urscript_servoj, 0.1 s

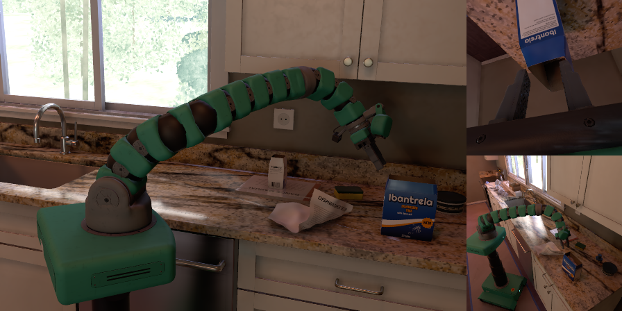R joints 34 21 -25 3 -12 26 69, 809 -78 214, 37 -44 -82, 79 62 2, 36. Torso joints 423. Camera -260 -1191 619, 44 86 -26, 89 -45 3
servoj([0.5971, 0.3683, -0.4425, 0.0601, -0.2062, 0.4598, 1.2026])
rq_move(172)
set_torso([0.423])

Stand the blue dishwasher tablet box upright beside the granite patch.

servoj([0.6073, 0.3669, -0.4443, 0.0673, -0.2147, 0.4364, 1.1371])
